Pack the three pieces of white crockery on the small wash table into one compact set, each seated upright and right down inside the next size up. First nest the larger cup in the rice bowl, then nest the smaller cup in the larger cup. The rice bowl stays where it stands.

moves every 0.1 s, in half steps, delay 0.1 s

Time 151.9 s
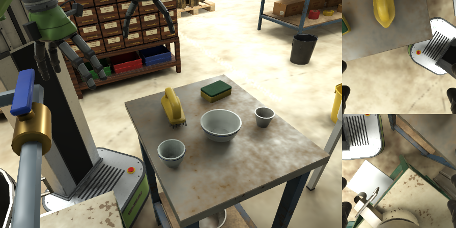C537 R440563377505600502589496454126t518426647i518574647m482574647r482426647e373531405 L479563447499600493401498490126t518574647i518426647m482426647r482574647e421531491

hold
R500500500500494500500t500506500i500494500m500494500r500506500
R503500499498486499500t500512500i500489500m500489500r500511500
R507500499497470496500t500511500i500489500m500489500r500511500 L497500501
R513498497496450496500t500509499i500490499m500490499r500510499
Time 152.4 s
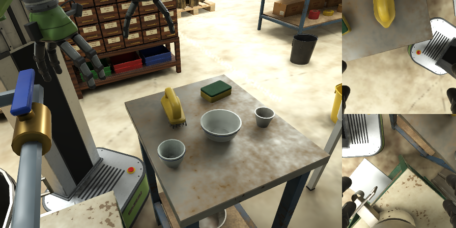C537 R441563376506600501592495461114t518435647i518565647m482565647r482435647e373531405 L479563447499600493401498490126t518574647i518426647m482426647r482574647e421531491

R519498494494430495500t500506500i500489500m500489500r500511500e512502495
R522500491491412496500t500505500i500489500m500489500r500511500e517508493
R528500489487400494500t500505500i500495500m500495500r500505500e521512490
R535500488486392493500t500507500i500496500m500496500r500504500
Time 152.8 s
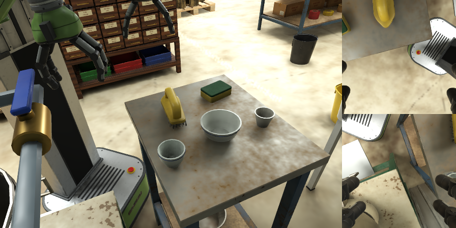C537 R445563375508600500599492513093t518443647i518552647m482552647r482448647e375532404 L479563447499600493401498490126t518574647i518426647m482426647r482574647e421531491

R542500487484390492500t500508500i500496500m500496500r500504500
R546500485482392491500t500504501i500486500m500486500r500514500
R548498484480392490500t500498500i500498500m500498500r500502500
R550498485478392491500t500499500i500499500m500499500r500501500
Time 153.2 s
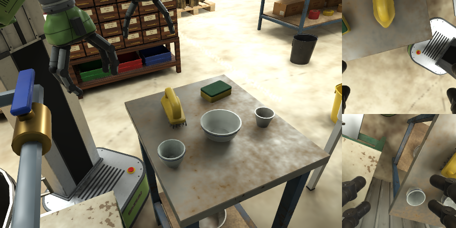C537 R455563371516599498553494585077t518450647i518543647m482543647r482457647e381532401 L479563447499600493401498490126t518574647i518426647m482426647r482574647e421531491

R551498483475392492500t500502500i500505500m500505500r500495500
R551500483473394491500t500503500
R551500483470394492500
R550500485468394493500 L499498502
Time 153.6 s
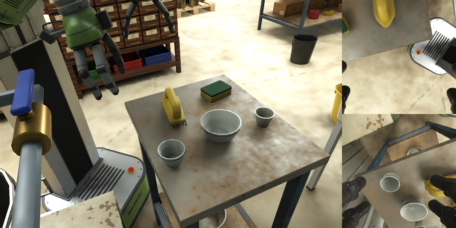C537 R465563368523597495489508599080t518451647i518548647m482548647r482452647e385532399 L479563447499600493401498490126t518574647i518426647m482426647r482574647e421531491

R550498485465394494500
R550498485464396496500
R551498483462396496500
R551498483461398498500
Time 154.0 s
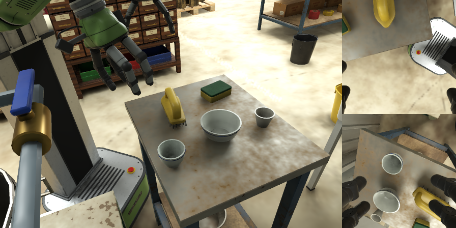C537 R476563365530595492426529561080t518452647i518548647m482548647r482452647e390531397 L479563447499600493401498489126t518574647i518426647m482426647r482574647e421531491

R549500482458398499500
R548500484456398498500
R546500485455400500500
R541498485453400501500
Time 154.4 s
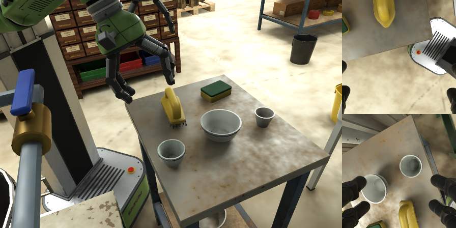C537 R487563361537592489408536487080t518452647i518548647m482548647r482452647e395530395 L479563447499600493401498490126t518574647i518426647m482426647r482574647e421531491

R536498487452402503500
R529500490453404505500
R524500492457414505500
R519500494463428506500
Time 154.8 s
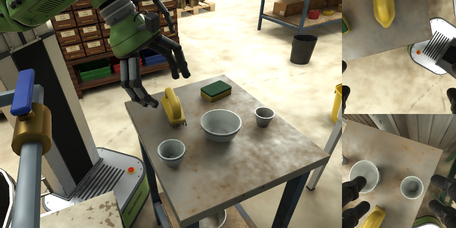C537 R495563358543589486439517423080t518452647i518548647m482548647r482452647e398529394 L479563447499600493401498490126t518574647i518426647m482426647r482574647e421531491

R513498496473448505500
R508498497481468502500
R503498499491484500500
R499498502496494500500
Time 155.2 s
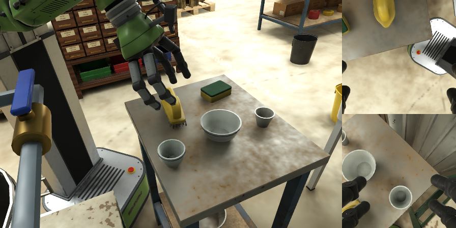C537 R498563357545588485468501405080t518452647i518548647m482548647r482452647e400529394 L479563447499600493401498490126t518574647i518426647m482426647r482574647e421531491

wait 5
R497498501
hold
hold
hold
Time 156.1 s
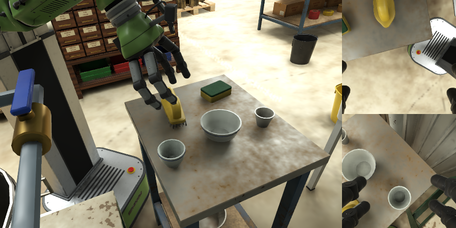C537 R498563357545588485469500405080t518452647i518548647m482548647r482452647e400529394 L479563447499600493401498490126t518574647i518426647m482426647r482574647e421531491

R497502501 L497504501
R497512501e500514500 L497514501e500514500
R497528501e500530500 L498526499e500528500
R497542501e500540500 L500540500e501540498
R499550502e498546499 L500550500e500550500
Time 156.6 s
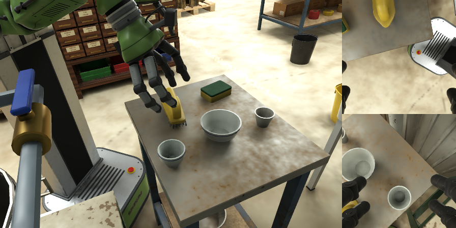C537 R497566357545588485469500405080t518452647i518548647m482548647r482452647e400532394 L479566447499600493401498490126t518574647i518426647m482426647r482574647e421534491

R499550502e500548500 L497552501e500552500
R499550502e500548500 L497550501e500550500
R497544501e500546500 L497544501e500546500
R497546501e500546500 L497546501e500546500
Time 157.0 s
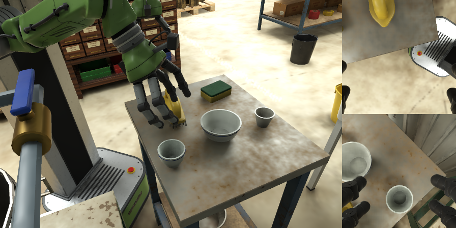C537 R498578357545588485469500405080t518452647i518548647m482548647r482452647e399543394 L479578447499600493401498490126t518574647i518426647m482426647r482574647e421546491

R497542501e500546500 L499544502e500546500
R497544501e501546498 L499546502e500548500
R500544500e501546498 L499542502e501546498
R499546502e501546498 L497544501e500546500
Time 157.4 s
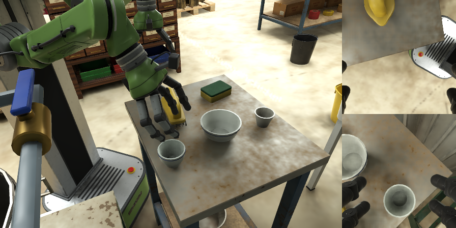C537 R497587357545588485469500405080t518452647i518548647m482548647r482452647e399553394 L479587447499600493401498489126t518574647i518426647m482426647r482574647e421556491

R497544501e500546500 L498544499e500544500
R497538501e500544500 L498542499e500542500
R497530501e503540499 L499530502e501534498
R499518502e504528497 L499518502e503522499
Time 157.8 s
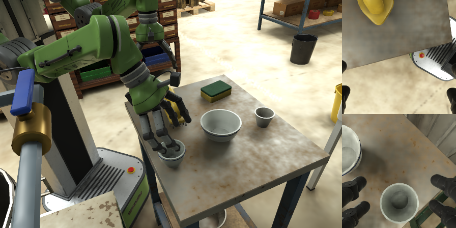C537 R497595357545588485469500405080t518452647i518548647m482548647r482452647e399560394 L479595447499600493401498490126t518574647i518426647m482426647r482574647e421562491

Re503512499 L497506501
R500498500
hold
hold
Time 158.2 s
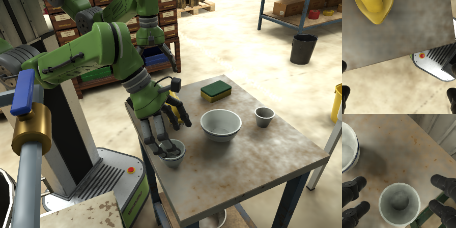C537 R497598357545588485469500405080t518452647i518548647m482548647r482452647e400563394 L479598447499600493401498490126t518574647i518426647m482426647r482574647e421565491

hold
R497512501
R495524502
R495532502e495524502
R497534501t500503500i500498500m500498500r500502500e496524500
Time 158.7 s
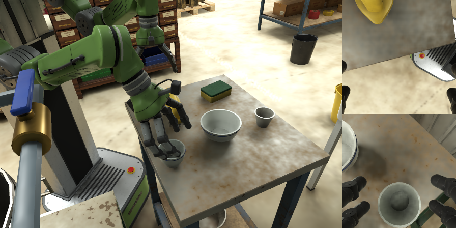C537 R497600357545588485469500405080t518452647i518548647m482548647r482452647e399564394 L479598447499600493401498490126t518574647i518426647m482426647r482574647e421565491

R497528501t500509500i500492500m500492500r500508500e497516501
R497516501t500501500i500499500m500499500r500501500e497508501
R497508501t500504500i500494500m500494500r500506500
Ri500498500m500498500r500502500
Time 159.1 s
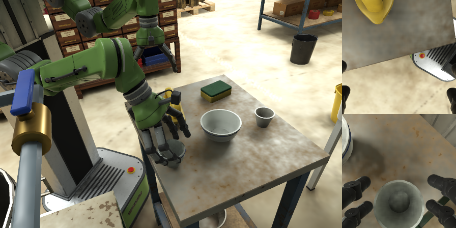C537 R497606357545588485469500405070t518457647i518544647m482544647r482456647e399568394 L479598447499600493401498489126t518574647i518426647m482426647r482574647e421565491

Ri500495500m500495500r500505500
Rt500504500i500495500m500495500r500505500
Rt500504500r500500499
Rt500504499i500495499m500494499r500506499
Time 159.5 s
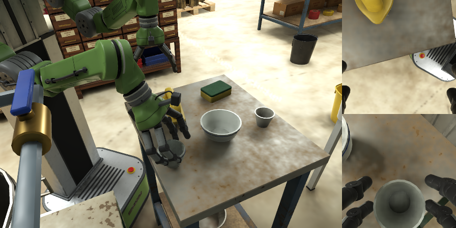C537 R497606357545588485469500405062t518460647i518539647m482541647r482459647e399568394 L479598447499600493401498490126t518574647i518426647m482426647r482574647e421565491

R499498502t500507498i500489498m500487498r500513498
R499490502t500510498i500485497m500482497r500519497
R501480503500498500500t500499500i500503500m500497500r500504500
R509460509t500495501r500504500
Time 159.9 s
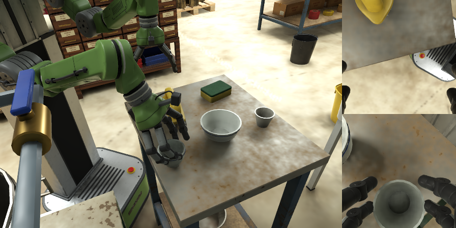C537 R497606358545588485469500405045t518468645i518529645m482539647r482460646e399568394 L479598447499600493401498490126t518574647i518426647m482426647r482574647e421565491

R520444514500496500500r500505500
R539436526500494500500i500504501m500495500r500506501
R553440537500492500500r500507500
R566452546500492500500m500493499r500508500
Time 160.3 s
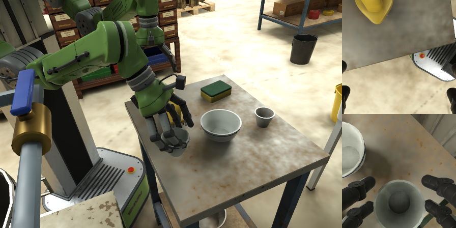C537 R503595361545588487472500404058t518463646i518537646m482541647r482459647e406563393 L479598447499600493401498490126t518574647i518426647m482426647r482574647e421565491

R573470552500492500500
R574486553501492498500m500492499r500508499
R574494553501492498500m500491499r500509499
R567498549501492498500r500510499
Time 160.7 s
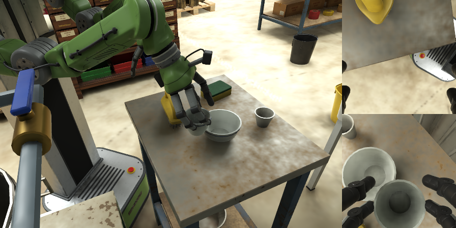C537 R516589370546588489477500403058t518463646i518537647m482540647r482460647e416559393 L479598447499600493401498490126t518574647i518426647m482426647r482574647e421565491

R559498543501492498500m500490499
R540500531501494498500r500511499
R526498520501496498500m500489499
R511500510m500488498r500512498
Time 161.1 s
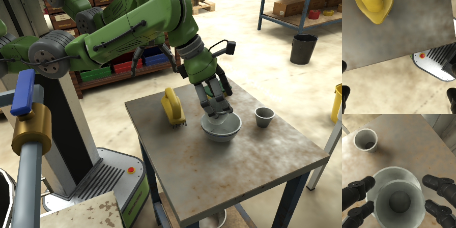C537 R528589379546588491482500402058t518463646i518537647m482540647r482460647e426556395 L479598448499600493401498490126t518574647i518426647m482426647r482574647e421565491

hold
Rm500487498r500512498
Rm500486498r500513498
hold
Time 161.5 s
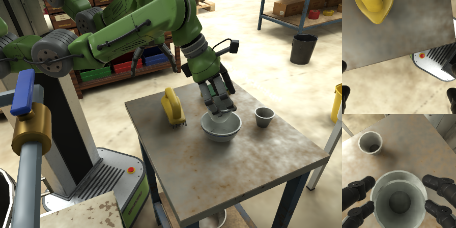C537 R530589380547588492483500402058t518463646i518537647m482540647r482460647e427556395 L479598447499600493401498490126t518574647i518426647m482426647r482574647e421565491

R498498499m500485498r500514498
hold
R496498498m500484498r500515498
R496498498
Rm500483498
Rr500516497
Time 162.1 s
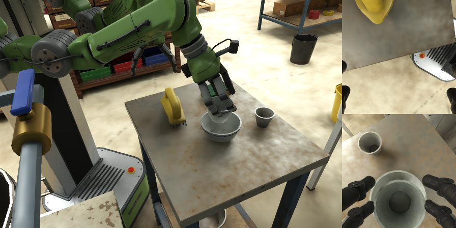C537 R530589380547588492483500402058t518463646i518537647m482540647r482461647e427556395 L479598447499600493401498490126t518574647i518426647m482426647r482574647e421565491

Rm500482498
R500502500r500517497
R503512504m500481497r500517497
R504526504r500518497
R504540504m500480497
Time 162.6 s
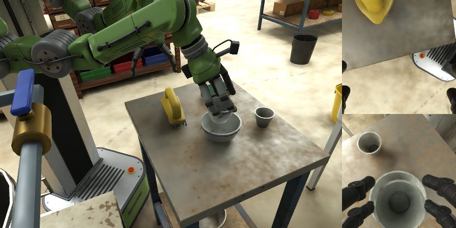C537 R530590380547588492483500402058t518463646i518537647m482540647r482461647e427556395 L479598447499600493401498490126t518574647i518426647m482426647r482574647e421565491

R503546504
R499542502m500479497r500519497
R497532501m500479496
R497520501r500520497
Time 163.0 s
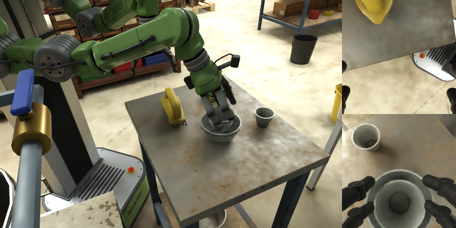C537 R531599381546588492482500402058t518463646i518537647m482539647r482461647e427560395 L479598447499600493401498490126t518574647i518426647m482426647r482574647e421565491

R497510501t500494500i500506500m500484497r500514498
Rt500492500i500508500m500488498r500511498
Rm500489498r500510499
Rm500490498r500509499
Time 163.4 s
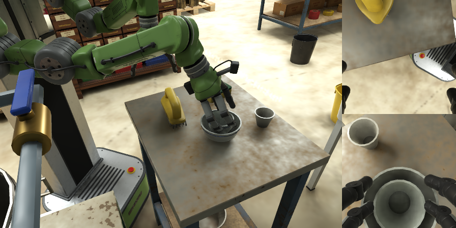C537 R531602381547588492483500402070t518457646i518543647m482539647r482460646e427561395 L479598447499600493401498490126t518574647i518426647m482426647r482574647e421565491

Rm500491499r500509499
Rm500492499r500508499
Rm500493499r500507499
Rm500494499r500506499
Rm500495500r500505500
Rm500496500r500504500
hold
Rm500497500r500503500
Rm500498500r500502500
Rm500499500r500501500
Rm500499500
Rm500501500r500501500
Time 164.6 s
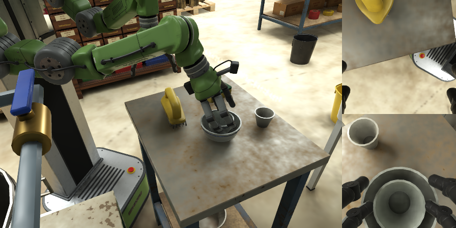C537 R531602381547588492483500402073t518455646i518545647m482541647r482459647e427561395 L479598447499600493401498490126t518574647i518426647m482426647r482574647e421565491

Rr500499500
R498496499m500502500
R498494499r500498500
R497492501m500503500r500497500
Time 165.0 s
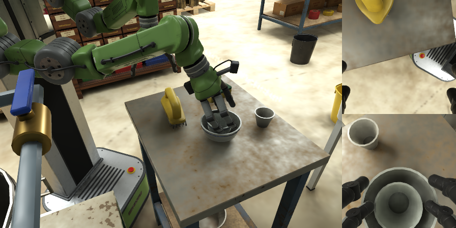C537 R531602381547588492483500402073t518455646i518545647m482542647r482458647e427561395 L479598447499600493401498490126t518574647i518426647m482426647r482574647e421565491

R497490501
R501488503500498500500
R510486503
R525488508499496497500t500501500i500499500m500499500r500501500
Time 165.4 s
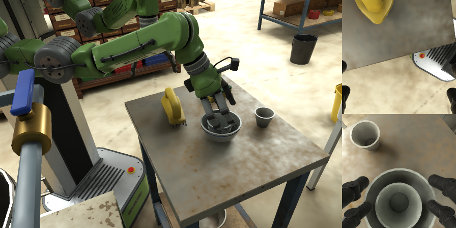C537 R532600381547588492483500401073t518455646i518545647m482545647r482456647e428560395 L479598447499600493401498490126t518574647i518426647m482426647r482574647e421565491

R547494514498494495500t500505500i500494500m500494500r500506500
R572498522498492495500t500502500i500498500m500498500r500502500
R595498529501492494500t500503500i500497500m500497500r500503500
R603496531501492494500t500501500m500499500r500501500
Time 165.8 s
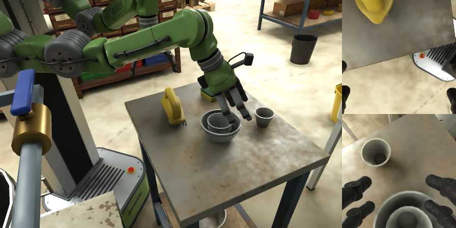C537 R543599384549587494487500401067t518458646i518542647m482541647r482459647e434557396 L479598447499600493401498490126t518574647i518426647m482426647r482574647e421565491

R597496530501492494500r500501500
R578496523499492493500r500499500
R550496516
R527496509
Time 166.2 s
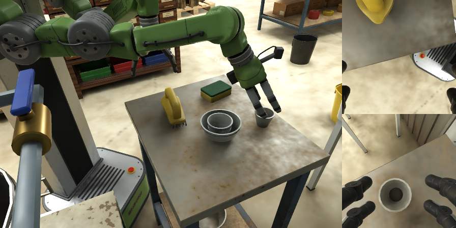C537 R562599390552586496493500400066t518459646i518541647m482541647r482459647e451547397 L479598448499600493401498490126t518574647i518426647m482426647r482574647e421565491

hold
hold
R497498501501498498500
hold
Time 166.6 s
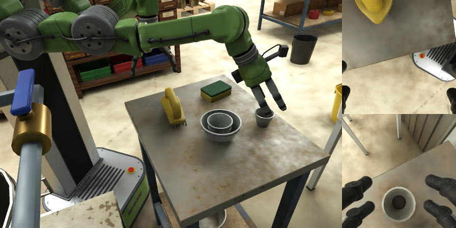C537 R564599391553585496493500400066t518459646i518541647m482541647r482459647e454544397 L479598448499600493401498490126t518574647i518426647m482426647r482574647e421565491

hold
R498510499
R499522502
R499530502
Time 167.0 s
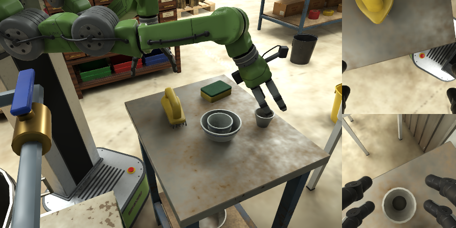C537 R565600391553585497494500400066t518459646i518541647m482541647r482459647e454545397 L479598448499600493401498489126t518574647i518426647m482426647r482574647e421565491

R499530502t500503500i500497500m500497500r500503500
R498524499t500508500i500492500m500492500r500508500
R497514501t500501500i500498500m500498500r500502500
R496506500t500505499i500492499m500492499r500508499
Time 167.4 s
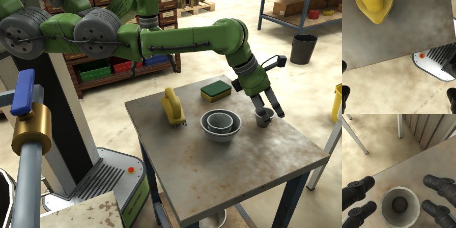C537 R565606391553585497494500400056t518464646i518537647m482536647r482463647e455546397 L479598448499600493401498490126t518574647i518426647m482426647r482574647e421565491

Rt500504500i500496500m500496500r500504500
Ri500495500m500495500r500505500
R498496499t500504500i500497500m500501500r500499500
Ri500494499m500493499r500507499
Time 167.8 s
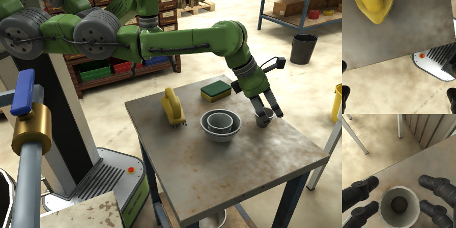C537 R565607391553585497494500400048t518468646i518532647m482534647r482465647e454547397 L479598448499600493401498490126t518574647i518426647m482426647r482574647e421565491

R498496499t500506498i500489497m500487497r500513497
R497490501t500509498i500485496m500481496r500518496
R494478499
R484458496500502500500t500496502i500508503m500497501r500503501
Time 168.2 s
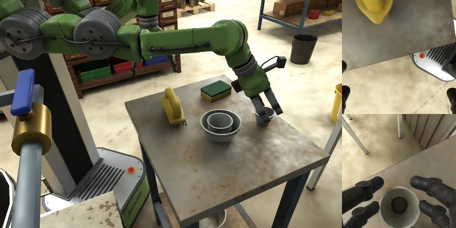C537 R565605391553585497494500400024t518477644i518517643m482532646r482467646e454547397 L479598448499600493401498490126t518574647i518426647m482426647r482574647e421565491

R470442492r500504501
R452436485500502500500r500505501
R434440480500504500500m500495499
R420456476i500502500m500494499r500507499
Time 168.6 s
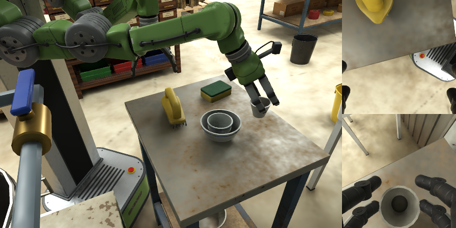C537 R558595389553584496492501400042t518471647i518529647m482534648r482467647e449548397 L479598448499600493401498490126t518574647i518426647m482426647r482574647e421565491

R415472473499504502500m500493499
R420488476m500493499r500508499
R432496480m500492498r500508498
R450500484501502503500r500509498
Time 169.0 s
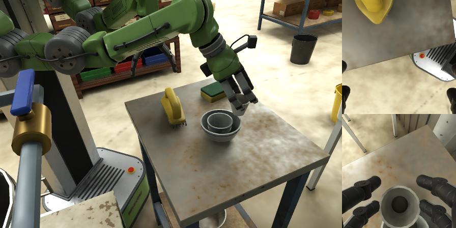C537 R542589384554584495490500400043t518470647i518530647m482533647r482467647e435555395 L479598447499600493401498490126t518574647i518426647m482426647r482574647e421565491

R467500490m500491498
R484500496499502502500m500490498r500509498
R494500499r500510498
Rm500489498
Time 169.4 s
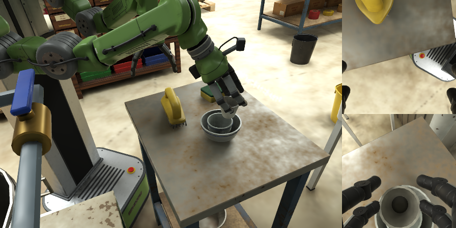C537 R537590382553585494489500401043t518470647i518530647m482533647r482468647e429558395 L479598447499600493401498490126t518574647i518426647m482426647r482574647e421565491

Rm500488498r500511498
hold
Rm500487497
Rr500512498
R497500501m500486497
Rr500513497
Rm500486497
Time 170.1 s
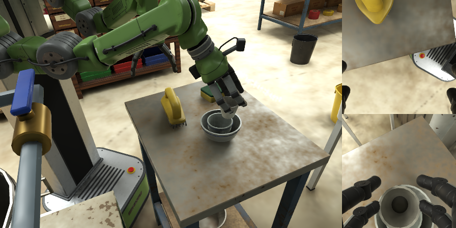C537 R537590382553585494489500401043t518470647i518530647m482533647r482467647e429558395 L479598447499600493401498490126t518574647i518426647m482426647r482574647e421565491

R497498501m500485497r500514497
Rr500514497
R494498499m500484497r500515497
R487502498
R479510496m500483497
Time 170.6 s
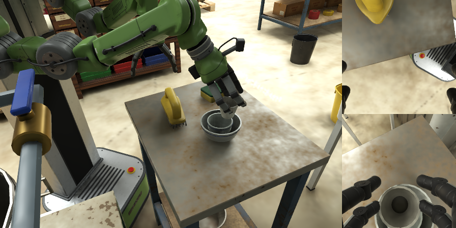C537 R536590382553585494489500401043t518470647i518530647m482533647r482468647e429558395 L479598448499600493401498490126t518574647i518426647m482426647r482574647e421565491

R473520496m500483496r500516496
R473528496m500482496
R481534497r500517496
R492530498
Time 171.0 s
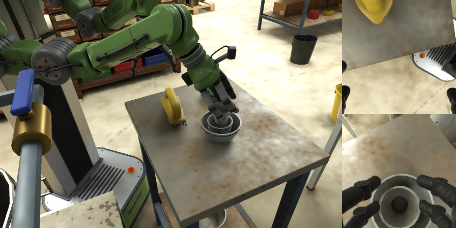C537 R531595382553585494489500401043t518470647i518530647m482532647r482468647e425561395 L479598447499600493401498490126t518574647i518426647m482426647r482574647e421565491

R498526499m500481495r500517496
R498518499r500518496
R497510501m500480495
R497504501t500494500i500506500m500486496r500513497
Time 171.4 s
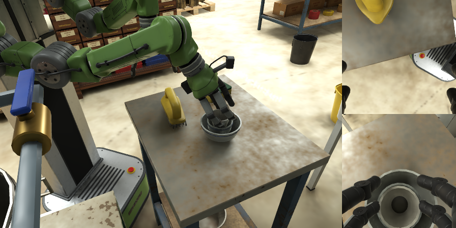C537 R531600381553585494489500401043t518470647i518530647m482532647r482468647e423564395 L479598447499600493401498490126t518574647i518426647m482426647r482574647e421565491

Rt500489500i500511500m500492497r500506498
Rt500490500m500494498r500505498
Rm500496498r500504498
Rm500498499r500503499
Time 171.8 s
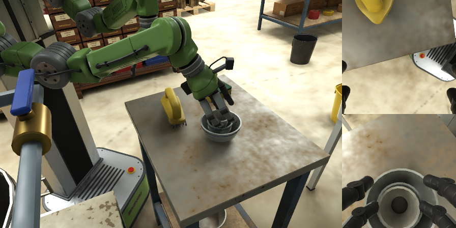C537 R531600382553585494489500401063t518460647i518539647m482532646r482466646e423564395 L479598447499600493401498490126t518574647i518426647m482426647r482574647e421565491

Rm500499499r500501499
Rm500501500r500500499
Rm500501500r500499500
Rm500502501r500498501
Rm500503501r500497501
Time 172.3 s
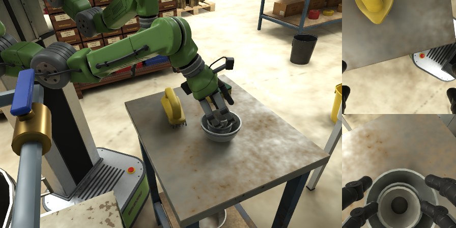C537 R531600382553585494489500401065t518459647i518540647m482534645r482465645e423564395 L479598447499600493401498490126t518574647i518426647m482426647r482574647e421565491

Rm500505501r500496501
Rm500505501r500496501
Rm500504500r500496500
hold
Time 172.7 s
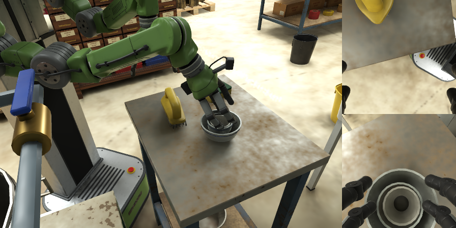C537 R531600382553585494489500401065t518459647i518540647m482541647r482459646e423564395 L479598447499600493401498490126t518574647i518426647m482426647r482574647e421565491

hold
R497492501
R497482501
R490466502
R483452503t500497500i500503500m500503500r500498500
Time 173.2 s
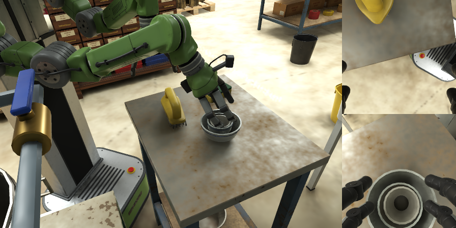C537 R531598382553585494489500401065t518459647i518540647m482541646r482459646e423564395 L479598447499600493401498490126t518574647i518426647m482426647r482574647e421565491

R474434503t500492500i500509500m500508500r500492500
R467424504i500508500
R460426505
R454438506
